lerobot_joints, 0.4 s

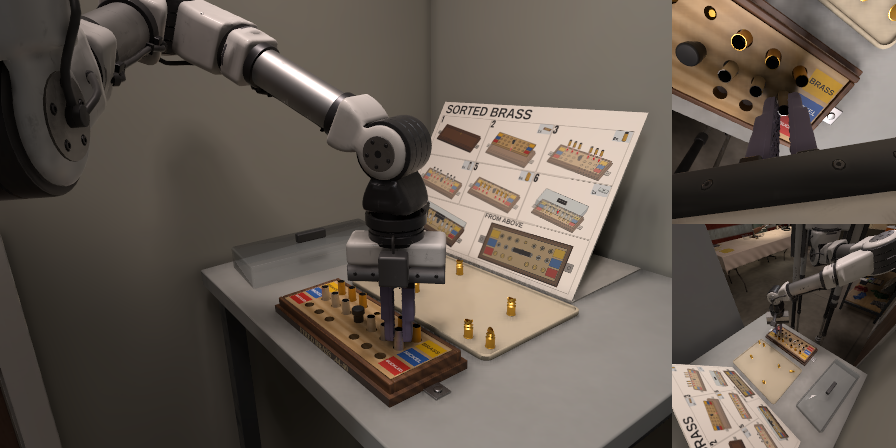R joints -35 107 112 131 90 63 -112, 565 -146 51, 0 0 -100, 34 -94 0, 10. Torso joints 665. Base. Camera 73 -390 374, 79 52 -32, 53 -84 -6
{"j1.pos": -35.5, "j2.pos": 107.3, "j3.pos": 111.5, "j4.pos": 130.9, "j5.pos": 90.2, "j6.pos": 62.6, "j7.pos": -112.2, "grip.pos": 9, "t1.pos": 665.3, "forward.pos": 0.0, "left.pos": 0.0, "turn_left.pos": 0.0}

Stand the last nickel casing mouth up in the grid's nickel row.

{"j1.pos": -35.2, "j2.pos": 106.8, "j3.pos": 112.4, "j4.pos": 130.6, "j5.pos": 91.2, "j6.pos": 62.3, "j7.pos": -112.5, "grip.pos": 23, "t1.pos": 665.3, "forward.pos": -0.1, "left.pos": 0.1, "turn_left.pos": 0.0}
